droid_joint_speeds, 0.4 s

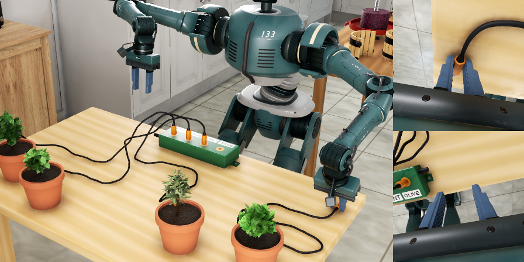R joints 122 65 -111 124 -80 87 -124, 382 -266 929, 9 0 -100, 0 -100 0, 44. L joints 83 57 -99 64 95 -99 6, 439 468 775, -41 0 -91, 0 -100 0, 16. Torso joints 288. Base. Camera 1691 837 1613, -74 -50 -44, -56 83 1

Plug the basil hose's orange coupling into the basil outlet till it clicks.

[0.01, 0.01, 0.00, 0.00, 0.01, 0.01, 0.00, 0.60, 0.12, 0.16, -0.02, 0.25, 0.00, 0.07, 0.09, 1.00, -0.004, 0.000, 0.000, 0.000]
